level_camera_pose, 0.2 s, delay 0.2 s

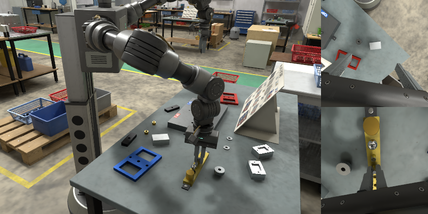R 158 538 680, 0 100 0, -95 0 31, 9. L 271 298 1472, 0 100 0, 0 0 100, 110. Base. Camera 1422, 1 44 90, 100 -3 0
R539635420500600500405500531009 L568574618500600500500500600110 B500500500

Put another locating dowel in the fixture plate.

R539629420500600500405500531000
